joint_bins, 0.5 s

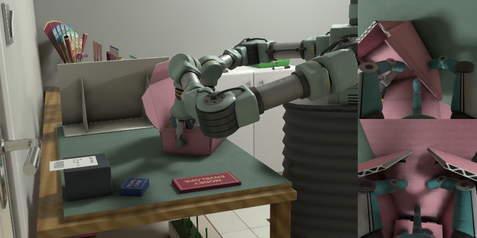R joints 87 21 -95 97 -124 90 82, 512 -27 20, 10 13 -99, -86 52 -2, 74, tips 0 -30 133, 26 14 131, -66 38 147. L joints 69 34 -63 103 -139 113 114, 517 117 57, 10 -25 -96, 4 97 -25, 47, tips 0 32 133, 25 -19 131, -26 -16 132. Torso joints 241. Base. Camera 91 1405 439, 32 -92 -23, -95 -32 -4

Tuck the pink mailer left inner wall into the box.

132 103 131 111 129 134 134 134 128 128 128 128 128 128 125 129 126 128 128 128 129 128 129 129 51 128 124 125 122 130 125 133 131 125 128 128 128 128
